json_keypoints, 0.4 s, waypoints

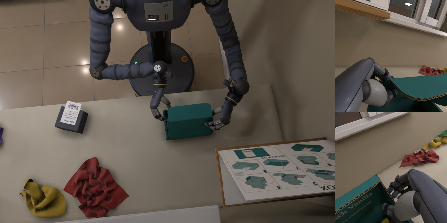R 541 -3 152, 72 48 -50, 60 -79 13, 23, tips 17 29 124, 21 69 126, 4 64 125, -13 64 121, -28 64 109. L 591 171 168, 20 -82 -54, -95 -2 -32, 1, tips 13 -38 124, 20 -54 125, 5 -55 123, -12 -56 121, -28 -52 109. Base. Camera 801 -30 1279, -24 2 -97, 10 100 0
{"right": {"points": [454.1, -59.7, 211.8, 528.0, 14.2, 149.0, 553.9, -19.4, 154.4], "thumb": [17.0, 28.8, 124.3], "index": [21.0, 69.1, 125.7], "middle": [4.1, 64.0, 125.0], "ring": [-12.6, 64.2, 121.1], "little": [-27.9, 64.3, 109.3]}, "left": {"points": [566.9, 268.4, 233.4, 580.4, 170.4, 164.6, 600.7, 170.8, 171.4], "thumb": [12.6, -38.0, 123.5], "index": [19.7, -53.5, 125.3], "middle": [4.8, -55.1, 122.8], "ring": [-12.3, -56.1, 120.6], "little": [-27.8, -52.4, 109.1]}, "base": [0.0, 0.0, 0.000]}

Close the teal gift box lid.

{"right": {"points": [427.3, -59.7, 176.4, 501.2, 22.0, 121.1, 536.0, -20.5, 133.5], "thumb": [14.9, 22.4, 124.3], "index": [20.9, 75.4, 124.4], "middle": [4.1, 71.1, 125.1], "ring": [-12.6, 72.2, 121.1], "little": [-27.9, 74.3, 109.3]}, "left": {"points": [531.2, 266.1, 212.0, 560.8, 168.0, 148.7, 577.7, 168.2, 159.5], "thumb": [15.8, -65.1, 111.2], "index": [19.3, -32.2, 115.0], "middle": [4.9, -48.5, 119.2], "ring": [-11.9, -52.4, 119.1], "little": [-27.8, -52.3, 109.1]}, "base": [0.0, 0.0, -0.001]}
